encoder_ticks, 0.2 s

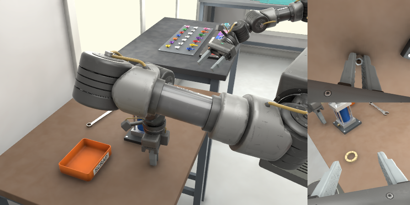R joints 112 65 -122 116 -17 25 -101, 513 -226 156, 22 84 -50, 97 -26 0, 66. L joints 108 32 -119 126 -66 2 23, 430 229 15, 0 0 -100, 39 -92 0, 12. Torso joints 638. Base. Camera -3 776 658, 53 -67 -53, -78 -62 0
3322,2789,662,3364,1851,2327,896,66,3282,2417,691,3479,1300,2067,2307,12,638,0,0,2048

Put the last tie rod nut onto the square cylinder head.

3322,2790,662,3364,1851,2327,896,66,3317,2415,714,3482,1283,2113,2408,0,638,0,0,2048
